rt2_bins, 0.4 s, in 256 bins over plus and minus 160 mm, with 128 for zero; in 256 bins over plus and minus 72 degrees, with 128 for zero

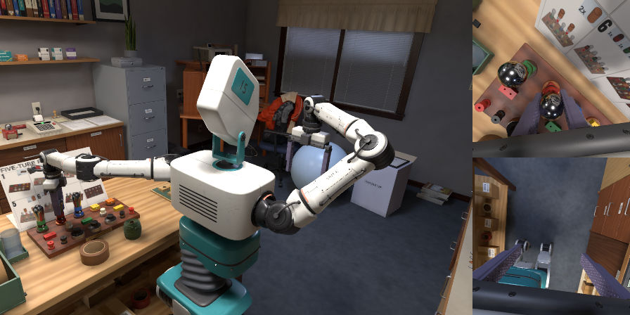R 340 -149 407, 0 0 -100, 0 -100 0, 128. L -201 751 96, 0 0 -100, 63 78 0, 40. Base. Camera -658 -615 884, 73 58 -37, 64 -77 5

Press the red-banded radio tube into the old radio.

0 128 128 128 128 128 128 0 128 128 128 128 127 128 142 128 128 128
